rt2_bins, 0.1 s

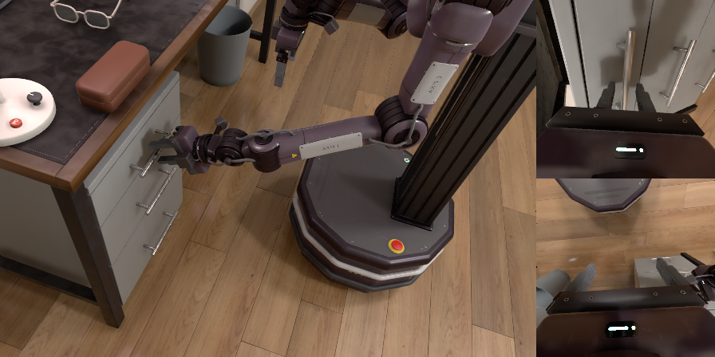R 368 72 175, 0 0 -100, 0 100 0, 110. L 589 337 28, 88 0 -47, -47 0 -88, 37. Camera 227 968 802, 9 -65 -76, -95 -29 13

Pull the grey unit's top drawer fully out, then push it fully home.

0 128 128 128 128 128 128 0 117 128 134 128 128 128 77
